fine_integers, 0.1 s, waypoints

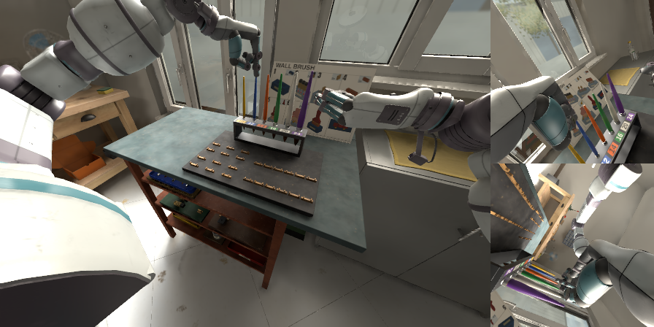R 675 214 255, 43 90 -1, -90 43 7, 14, tips 21 34 153, 23 83 155, 9 54 93. L 679 476 277, 32 -18 -93, -92 16 -35, 0, tips 30 -55 100, 26 -61 154, 8 -55 93. Camera 236 59 389, 53 55 -64, 72 -69 0
67520,21432,25505,-8364,14299,9261,1416,2119,3374,15305,2279,8253,15497,898,5407,9275,67915,47608,27679,-18733,22829,-5227,0,2990,-5466,9970,2556,-6108,15408,816,-5487,9294

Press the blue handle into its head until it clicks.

67893,21681,25244,-8297,14368,9230,1364,2103,3369,15306,2271,8183,15490,894,5429,9239,68386,47712,26616,-18969,22943,-4881,0,3053,-5508,10003,2624,-5980,15355,849,-5460,9363
